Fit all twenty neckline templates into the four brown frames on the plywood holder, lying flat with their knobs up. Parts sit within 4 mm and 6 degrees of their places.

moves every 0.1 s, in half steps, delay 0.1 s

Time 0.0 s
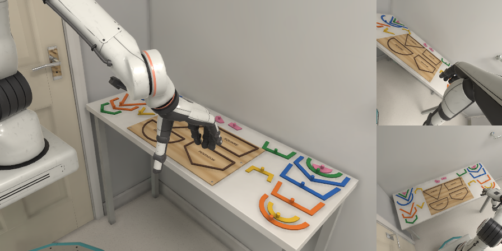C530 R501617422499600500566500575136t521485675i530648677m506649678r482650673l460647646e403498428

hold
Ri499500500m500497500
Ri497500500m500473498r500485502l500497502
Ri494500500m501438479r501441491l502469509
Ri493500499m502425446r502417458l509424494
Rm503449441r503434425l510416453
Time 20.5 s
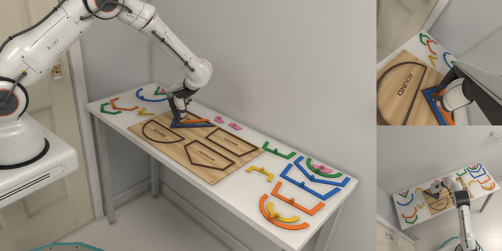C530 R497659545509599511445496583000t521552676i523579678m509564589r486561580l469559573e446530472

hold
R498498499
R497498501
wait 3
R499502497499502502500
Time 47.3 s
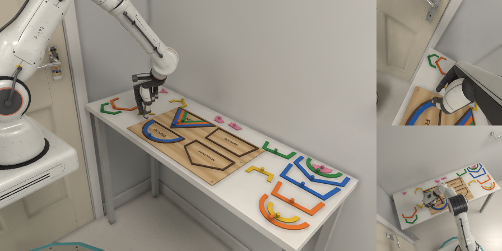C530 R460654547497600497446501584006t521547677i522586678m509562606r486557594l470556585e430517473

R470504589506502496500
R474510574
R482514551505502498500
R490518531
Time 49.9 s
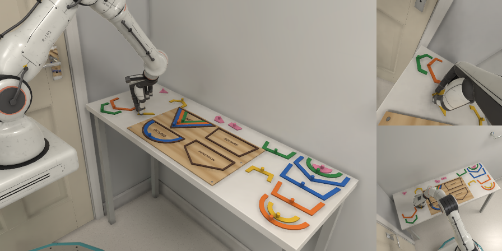C530 R453663568500600500448500585000t522552677i523581678m509562606r486557594l470556585e429525487

R499482497t501509497m500500495r500500496l501501496
R503466497t501510497i502490497m500500495r500500496l501501496
R522454493501500498500m500500496r500500496l501501497
R544454485503498499500m500500496r500501496l500501497
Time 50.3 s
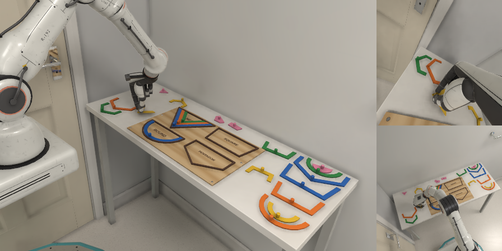C530 R453660568500600500448500585000t521553676i523581678m509562599r486557588l470557579e427523485

R571464478503498499500m500500496r500501496l500501497
R587480474503498497500m500500496r499501496l500501497
R594492472m500500496r499501496l500501497
R597496471503498497500m500501496l500501497
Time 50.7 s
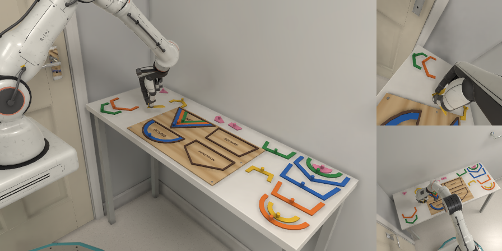C530 R467652565502600503446499584000t521553676i523580678m509562594r486558583l470558575e432523481

R594500472503498497500t502510497m500501497r500502498l500501498
R594500472504498495500
R594502474
R589506474501500496500m500501499r499502499
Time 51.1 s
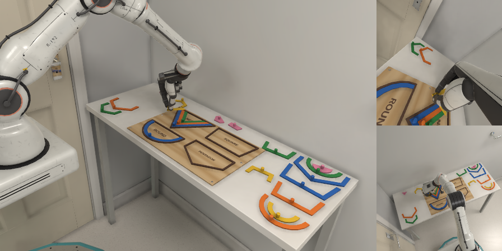C530 R489652559503600506445497584000t522553676i523580678m509563590r486560580l469559572e442530478

R575516477501500496500
R551522483503498497500
R527526491
R508524497
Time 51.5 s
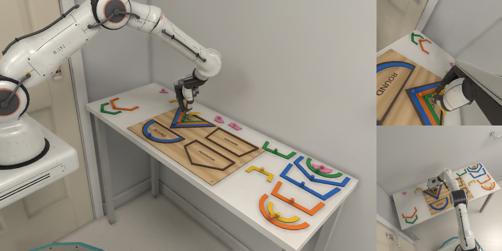C530 R505656555505600507444497583000t522553676i523580678m509564589r485561580l469559572e450539477

R497516501
hold
R496500499
hold
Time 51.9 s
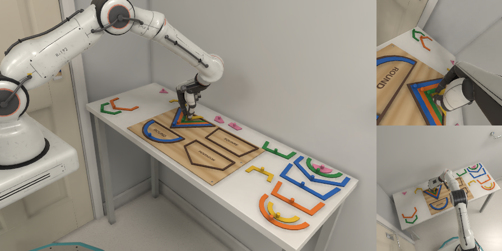C530 R506659554505600508444497583000t522553676i523580678m509564589r485561579l469559572e452541477

hold
hold
R499500497503502499500
R500504496503504499500
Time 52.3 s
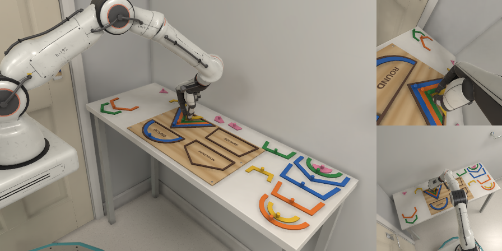C530 R506660554505600508444497583000t522553676i523580678m509564589r485561579l469559572e452541477

R500504496502504501500
R499504497
R497504497
R497500497497500503500
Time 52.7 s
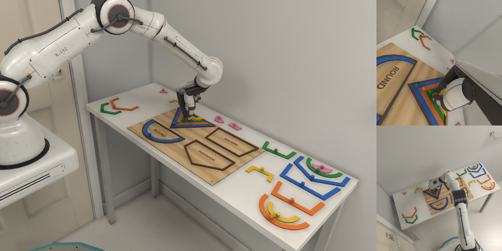C530 R506661554505599509446496584000t522553676i523580678m509564589r485561580l469559572e452541477

R500498500493500508500
R503500503489500511500
R501502503490500509500
R499502502494500504500
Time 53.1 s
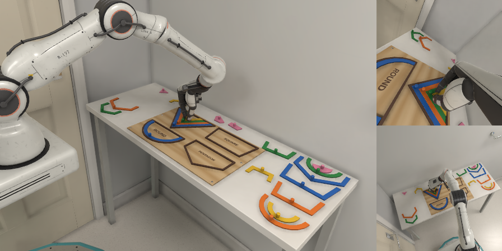C530 R506661554499600503446497584000t522553676i523580678m509564589r485561579l469559572e453545478

hold
R499498497499500502500
hold
hold
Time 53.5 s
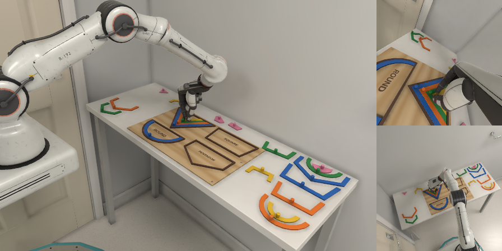C530 R506662554497600501446498584000t522553676i523580678m509564589r485561579l469559572e454547479

Rt502507498i501493498
Rt501502499i500498499
R500498500t500499500i500501500
Rt500499500i500501500
R498498499t500498500i500502500
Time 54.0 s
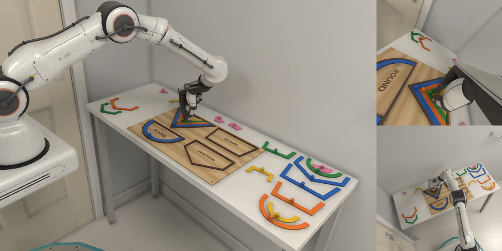C530 R506662554497600501446498584000t522552677i523582678m509564589r485561579l469559572e454547479

Rt500498500i500502500
Rt500496500i499504500
Rt500497500i499503500
hold
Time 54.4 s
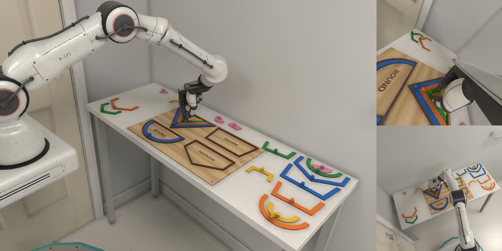C530 R506662554497600501446498584004t522549676i523585678m509564589r485561579l469559572e454547479

Rr501500500l499500500
R498496499
R498482499
R497468503501500498500m500497504r500499502l500500502
R485464527504500495500t500499500m500499505r499497509l502496505
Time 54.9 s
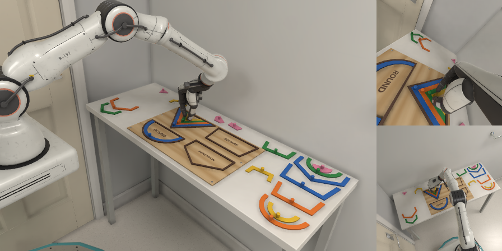C530 R506659554497600501446498584006t522548676i522586678m509564589r486561580l468559572e454547479

R472470556505502491500m500499511r499499507l502497509
R464482578504502489500r500499503l501499504
R460492587507502488500m499500504r500500503l501500502
R458498591509502487500m499500503l501500502
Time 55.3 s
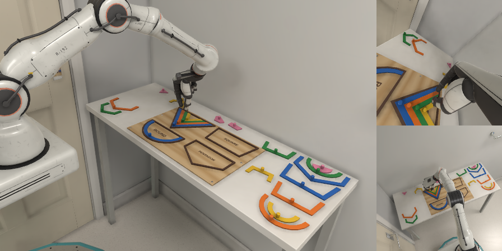C530 R501654568504600504447499585006t521547676i522586678m509562600r486559587l469556579e449542482

R457498590509504487500m500500503r500500503
R457496590508504486500m500500503r500500503l500500502
R458496591510502485500m500500503l500500503
R459498591510502485500r500499502
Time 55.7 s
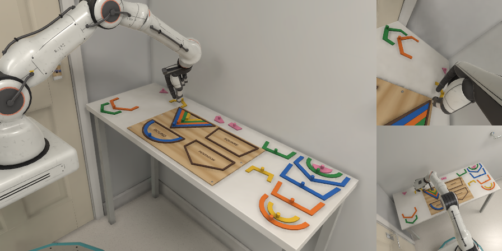C530 R492654588514599509449500586006t521547676i522586678m509562604r486559591l469556582e442541490

R459500589509502487500r500499502
R459498591509502487500l501499501
R458498593510504485500r500499501
R459500589510504485500
